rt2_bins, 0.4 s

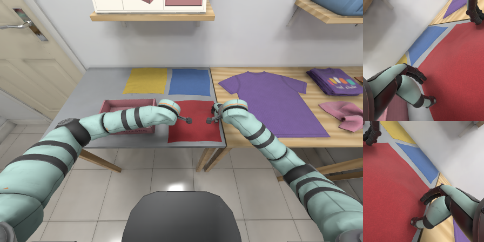R 525 -163 785, 4 0 -100, 100 1 4, 43, tips 13 11 104, 18 67 105, 4 67 105. L 524 37 786, 4 1 -100, -100 0 -4, 42, tips 13 -12 104, 18 -67 105, 4 -67 105. Base. Head 0 45. Camera 181 0 1280, 54 0 -84, 0 -100 0

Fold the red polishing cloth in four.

0 128 128 123 128 128 128 119 128 128 128 128 128 128 128 128 128 128 128 123 128 128 128 118 128 128 128 128 128 128 128 128 128 128 128 128 128 128
